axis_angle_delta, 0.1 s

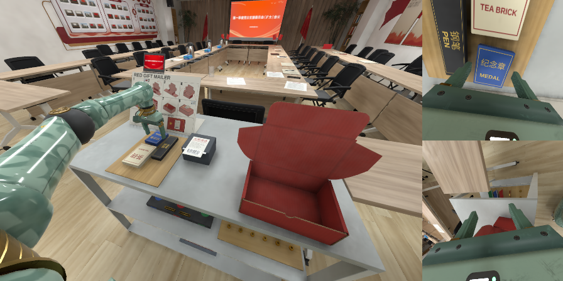R 554 -348 193, 46 10 -88, -87 -16 -47, 69. L 606 545 40, 1 -1 -100, -7 100 -1, 89. Base. Head 26 38. Camera 215 38 452, 70 35 -62, 44 -90 0

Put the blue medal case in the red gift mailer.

right position: 0.0 0.0 0.0
left position: 0.0 0.0 -1.7; rotation: 0.79 0.03 -0.61 0.1
base: 0.0 0.0 0.0
head: -0.1 0.0
